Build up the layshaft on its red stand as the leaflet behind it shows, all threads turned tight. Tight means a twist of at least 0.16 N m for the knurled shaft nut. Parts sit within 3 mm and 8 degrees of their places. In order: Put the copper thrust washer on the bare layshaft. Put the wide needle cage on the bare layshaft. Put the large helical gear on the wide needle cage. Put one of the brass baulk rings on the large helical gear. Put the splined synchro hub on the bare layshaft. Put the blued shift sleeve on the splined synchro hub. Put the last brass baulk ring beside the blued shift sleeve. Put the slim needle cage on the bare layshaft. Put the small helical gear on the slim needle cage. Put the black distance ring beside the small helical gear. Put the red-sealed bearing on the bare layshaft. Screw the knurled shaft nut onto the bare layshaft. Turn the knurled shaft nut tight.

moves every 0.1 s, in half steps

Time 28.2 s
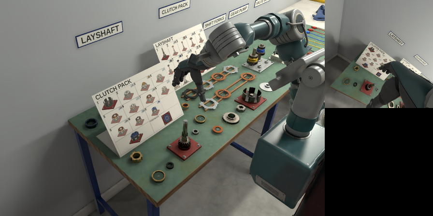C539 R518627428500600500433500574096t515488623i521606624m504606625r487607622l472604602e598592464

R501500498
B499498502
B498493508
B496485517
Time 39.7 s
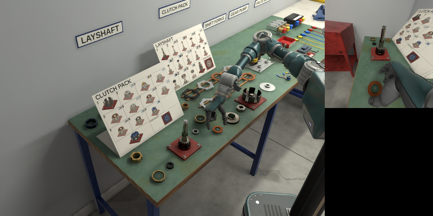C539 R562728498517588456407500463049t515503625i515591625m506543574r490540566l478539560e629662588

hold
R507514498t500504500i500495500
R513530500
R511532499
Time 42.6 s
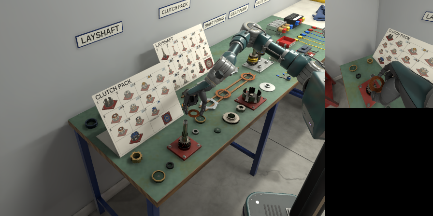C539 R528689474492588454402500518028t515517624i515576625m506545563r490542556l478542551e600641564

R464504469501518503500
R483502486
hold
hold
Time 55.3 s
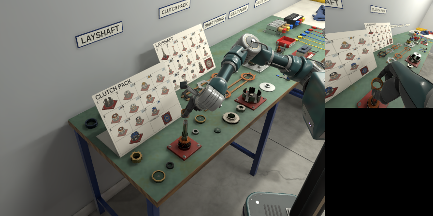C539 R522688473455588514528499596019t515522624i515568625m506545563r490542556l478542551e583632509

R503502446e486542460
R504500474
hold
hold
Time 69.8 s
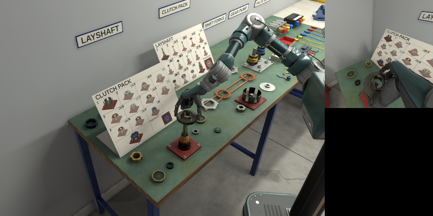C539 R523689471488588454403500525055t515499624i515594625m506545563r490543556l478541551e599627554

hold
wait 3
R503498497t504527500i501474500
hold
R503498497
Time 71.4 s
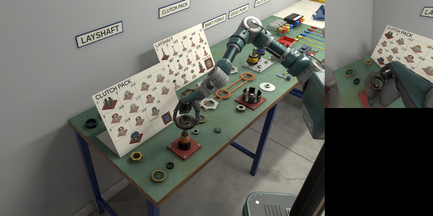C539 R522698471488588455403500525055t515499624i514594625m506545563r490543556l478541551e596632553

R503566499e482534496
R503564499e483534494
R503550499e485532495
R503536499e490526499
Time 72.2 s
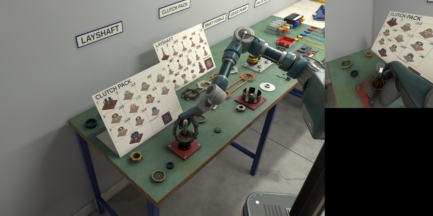C539 R522718471488588455403500525055t515499624i514594625m506545563r490543556l478541551e591643552

R503510499
R503502499
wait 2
R503502499t500513501i501486501
R503500499t499500500i499500500
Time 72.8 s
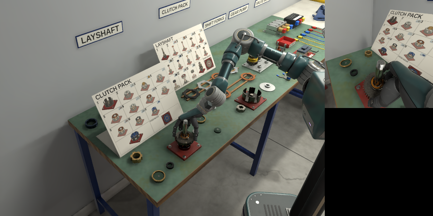C539 R522720471488588454403499525057t515498624i514594625m506545563r490543556l478541551e591644552

Rt500499500i500501500
Rt500499500i500502500
Rt500499500i500502500
Rt500498500i500502500
Rt500493499i500507499m500499504r500498504l500499503
Ri501506499m500499507
Rm500498507r500498507l501498506
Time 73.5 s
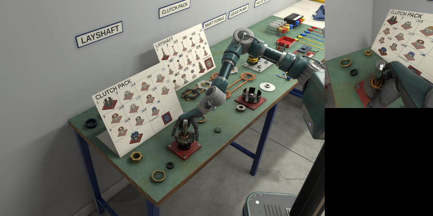C539 R522720471488588454403500525068t515491623i514603624m506544567r490541559l478541553e591644552

Rm500500506
Rm500500505l500500503
Rr500500502l500500502
Rr500500502l500500502
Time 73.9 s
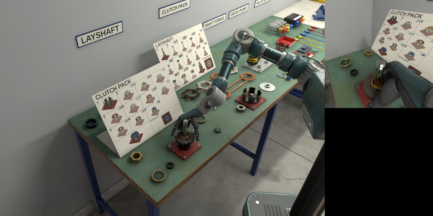C539 R522720471488588454403500525069t515489623i515604624m506543574r490541564l478539558e591644552

Rr500500502
hold
hold
Rl501500501
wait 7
R501490498
R501472496
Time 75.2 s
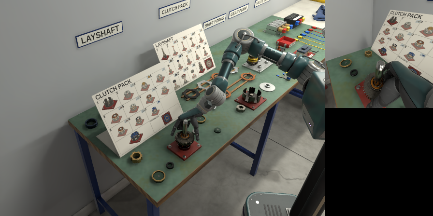C539 R522718471488588454403500525069t515489623i515604624m506543574r490541566l479539560e591644552

R503444497
R505414497502502501500
R500394494502504501500e521436492
R494390481500504500500e517436480
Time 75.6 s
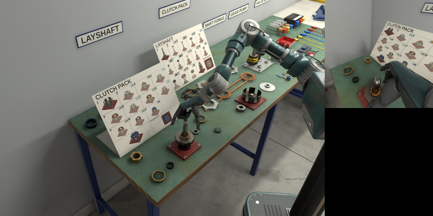C539 R521700470487588455404499527069t515489623i515604624m506543574r490541566l479539560e595634552

R476418457500506500500
R455464431500506500500
R442508412500506500500
R441534409500506500500
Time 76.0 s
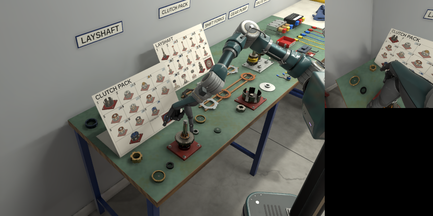C539 R511694455485588456405499531069t515489623i515604624m506543574r490541566l479539560e590630539

R445544411500506500500
R446550413499506502500
R449558418499506502500e466556396
R451570425499506502500e472574405
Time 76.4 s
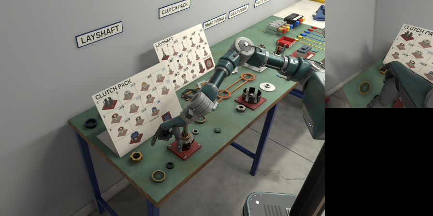C539 R499706438484588456406500534069t515489623i515604624m506543574r490541566l479539560e581640517

R458582436499508502500e475606422
R469594452499508502500e481622441
R480590470499506502500e492610460
R492568487501504503500
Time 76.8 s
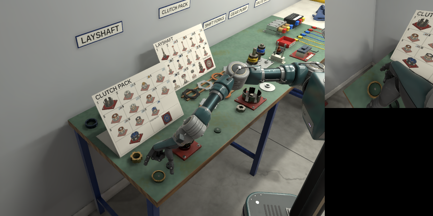C539 R493724428482588457408500538069t515489623i515604624m506543574r490541566l479539560e577661504

R499540497
R502516501500502500500e501530496
hold
hold
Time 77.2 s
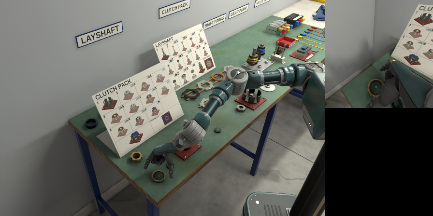C539 R493727428481588457408500539069t515489623i515604624m506543574r490541566l479539560e577667503

hold
R502498501
hold
R501496503
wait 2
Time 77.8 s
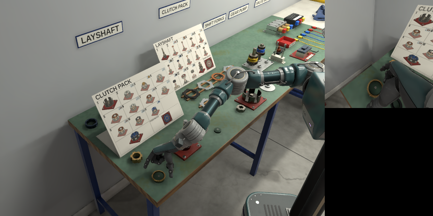C539 R493727429481588457408500539069t515489623i515604624m506543574r490541566l479539560e577667503

hold
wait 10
R505514497t500505501i500496501e503520499
R506528496499500502500t500512501i500488501e501540496
R505530497t500516501i500484501e501542496
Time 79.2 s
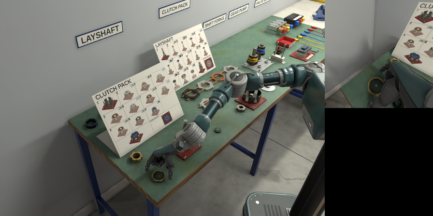C539 R493731428481588457408499539057t515497624i515595625m506543574r490541566l479539560e577671503

R503522499t500513500i500488500e503530497
R502510501t500505500i500495500l500500499
R504504499t500502500i500498500l500499500
Rt500501500l500499500
Rl500500501
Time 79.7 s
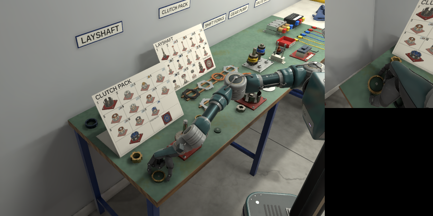C539 R493733428481588457408499539043t515507624i515586625m506543574r490541566l479539560e578674504

Rt500502500i500497500
Rt500505500i500494500l500501500
hold
Rt500504500i500495500
Rt500504500i500495500
Rt500499500i500499500
Rt501506500i501494500m500500499l500500499
Rt501513499i501488499m500500497r500500497l500500497
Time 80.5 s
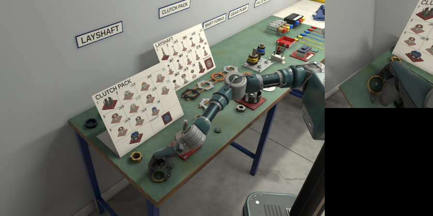C539 R493733428481588457408499539036t515510624i515580625m506543574r490541566l479539560e578674504

R503496499t501518498i501483498l501500497
R503482499m500500497r500500497e500504500
R504462501t501519498i502482497m500500497r500500497l501501498e499500508
R510436514m500500497l501500498e496482526
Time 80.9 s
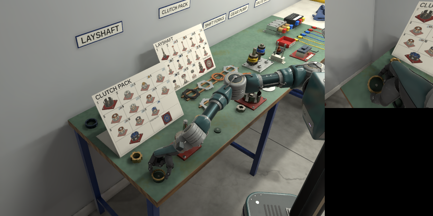C539 R493729428481588457408499539034t515512624i515579625m506543570r490541562l479540556e578674505

R520412523m500500497r500500497l500500498
R529402535m500500497r500500497l500500498
R534406543
R536412550m500500497r500501497l500501498
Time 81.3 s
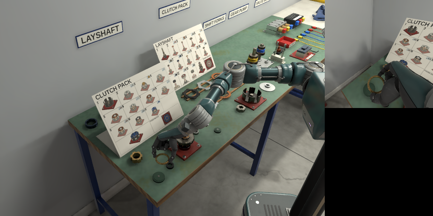C539 R498710435480588457408499540034t515512625i516579625m506543566r490540559l479540554e577664517

R540416553
R546422559
R550430565m500501498r499501499l500501498
R554446572
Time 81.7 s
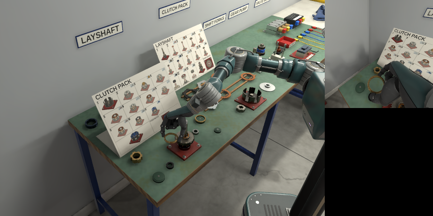C539 R507694448480588457408499540034t515512625i516579625m506544564r490541557l478541552e580655533

R559462578
R560484581
R559500578
R548508560
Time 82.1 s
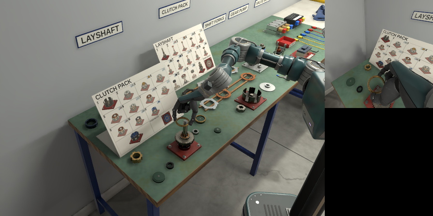C539 R520689465480588457408499540034t515512625i516579625m506544563r490542556l478542551e588653551

R531506540
R516504516
hold
hold
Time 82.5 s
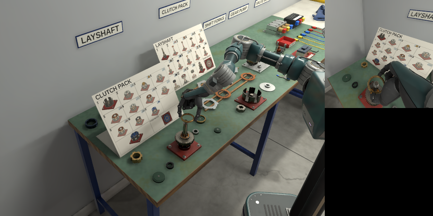C539 R524690470481588457408499540034t515512625i516579625m506544563r490542556l478542551e592653557

hold
hold
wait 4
R494512498
R487528500
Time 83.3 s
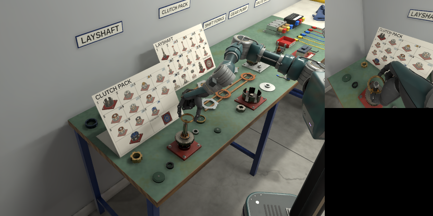C539 R523691470481588457408499540034t515512625i516579625m506544563r490542556l478542551e592654557

R489546501
R498556499
R503568499
R503576499
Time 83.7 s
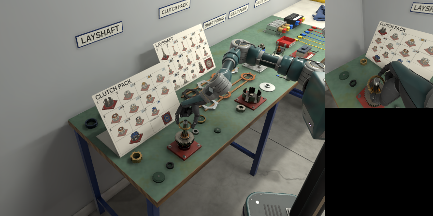C539 R522703471481588457408499539034t515512625i516579625m506544563r490542556l478542551e591660557

R503570499
R503554499t503519498i501482497m500501500r500501499
R503536499502500501500
R503524499
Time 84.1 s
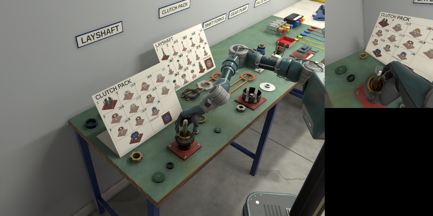C539 R522715471481588457408499539034t516513625i515579625m506545563r490543556l478542551e591667557

R501512496
Rt500518497
hold
hold
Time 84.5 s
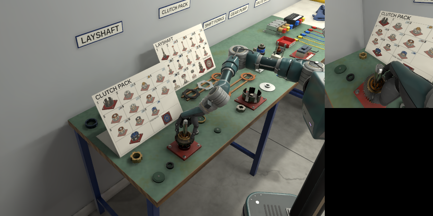C539 R522716471481588457408499539035t517512624i515579625m506545563r490543556l478542551e591667556

Rt500509499i501491499
Rt500500501i500500501
R503502499t500499500i500501500
Rt500499500i500502500
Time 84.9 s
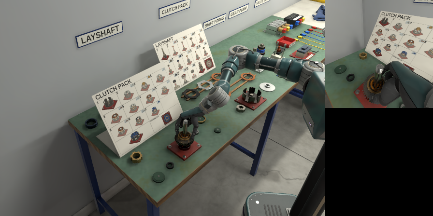C539 R522716471481588457408499539037t517511625i515580626m506545563r490543556l478542551e591667556

Rt500499500i500502500
Rt500498500i500503500
Rt499492500i500510500m500499504r500499504l500499503
Rt498490499i500513499m500498507r500499503
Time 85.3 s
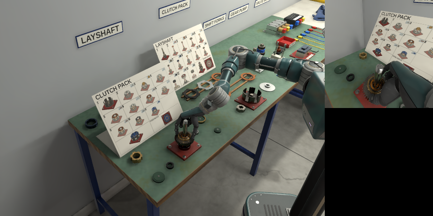C539 R522716471481588457408499539041t517508625i515583626m506545564r490542556l478541551e591667556

Rt497490499i499512499m500498507r500498507l501498506
Rt498497500i500504500m500500506r500499504l501499503
R503488497t499502500i500498500m500500505l500500502
R503470497r500500502l500500502
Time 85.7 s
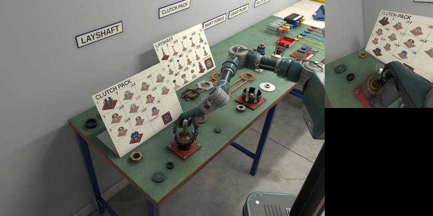C539 R522716471481588457408499539052t515501624i515593625m506543572r490541562l478540556e591667556

R503442497r500500502
R503410499r500500502
R501388498r500500502l500500502
R501382496
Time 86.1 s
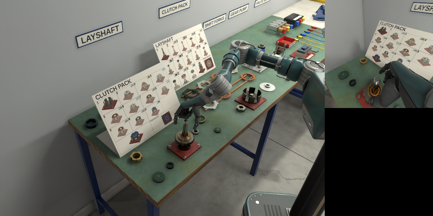C539 R522699471481588457408499540049t515503624i515591625m506543574r490541565l478540558e591659557

R503400497l501500501
R503428497
R503458499
R501482498
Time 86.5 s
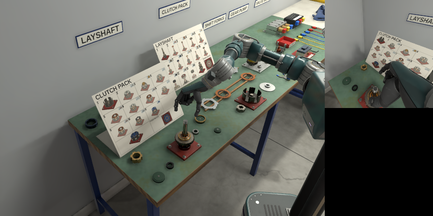C539 R522683471481588457408499540049t515503624i515591625m506543574r490541565l479540559e592651556

hold
hold
R503500497
hold
R503500497
hold
R503500497
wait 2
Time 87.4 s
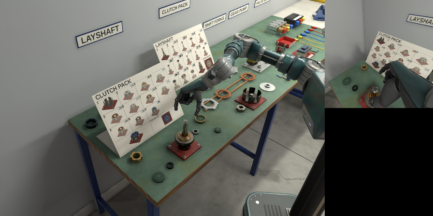C539 R522683471481588457408499540049t515503624i515591625m506543574r490541565l479540559e592651556

hold
B499499496
B497496484
B494491466
B491486450
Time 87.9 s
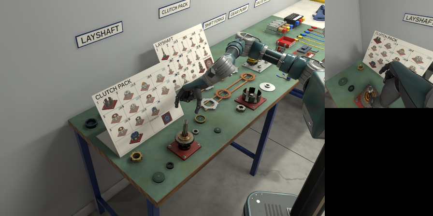C539 R523683478479589459410499544049t515503624i515591625m506543574r490541565l479540559e597651561

B488482439
B486481433
B486481432
R500500494 B488483437
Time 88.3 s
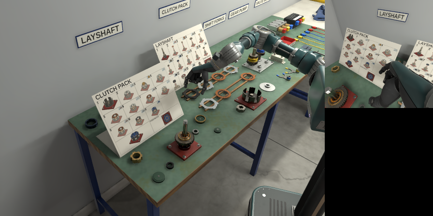C539 R535682515471588463420499560049t515503624i515591625m506543574r490541565l479540559e623651581

B490485447
B493489461
B496494478
hold
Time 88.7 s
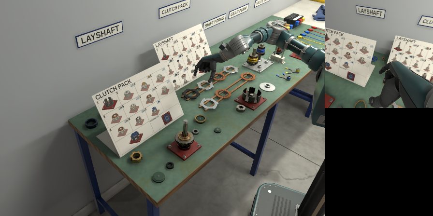C539 R546683536467588467428499569049t515503624i515591625m506543574r490541565l479540559e640651591

hold
hold
hold
hold
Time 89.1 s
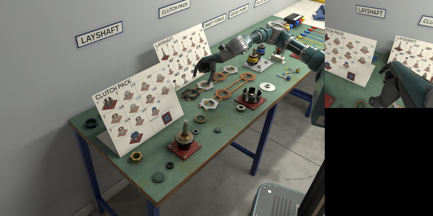C539 R545683535467588467428499569049t515503624i515591625m506543574r490541565l479540559e640651590

hold
hold
hold
R513508498t500501500i500499500
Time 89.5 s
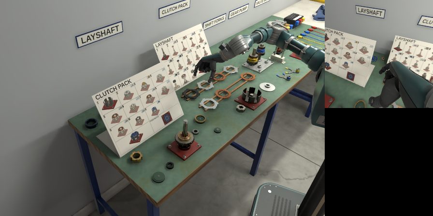C539 R545683535467588467428499569049t515503624i515591625m506543574r490541565l479540559e640651591

R532518500
R554534503500494500500
R570546504500486500500
R580556505500478500500
